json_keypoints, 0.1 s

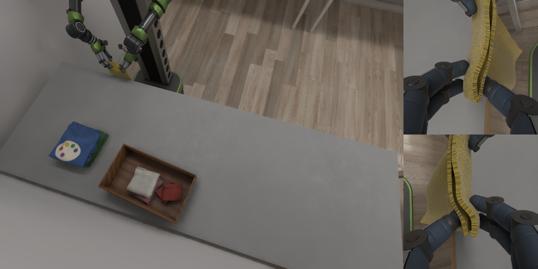R 269 -44 868, 44 53 -72, 86 0 52, 0, tips 0 -9 147, 12 7 147, -12 9 148. L 270 51 868, 44 -53 -72, -85 0 -52, 2, tips 0 8 147, 12 -10 148, -12 -12 148. Base. Camera 887 732 1835, -33 -9 -94, -28 96 1
{"right": {"points": [216.3, -108.1, 954.8, 260.2, -44.3, 862.6, 277.6, -44.3, 873.1], "thumb": [0.0, -9.3, 146.9], "index": [11.5, 6.9, 147.2], "middle": [-11.5, 9.4, 147.7]}, "left": {"points": [217.0, 114.9, 954.4, 260.6, 51.2, 861.9, 279.0, 51.2, 873.1], "thumb": [0.0, 7.9, 147.3], "index": [11.5, -9.6, 147.7], "middle": [-11.5, -12.2, 147.6]}, "base": [0.0, 0.0, 0.000]}

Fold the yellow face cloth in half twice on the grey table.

{"right": {"points": [238.2, -108.7, 950.3, 276.8, -44.9, 855.7, 294.5, -44.9, 865.0], "thumb": [0.0, 5.8, 140.1], "index": [11.5, -3.9, 143.1], "middle": [-11.5, -3.1, 142.6]}, "left": {"points": [239.8, 114.7, 949.9, 278.6, 51.1, 855.4, 296.3, 51.1, 864.7], "thumb": [0.0, -7.3, 140.1], "index": [11.5, 1.9, 143.1], "middle": [-11.5, -0.7, 143.0]}, "base": [-0.1, 0.0, 0.000]}
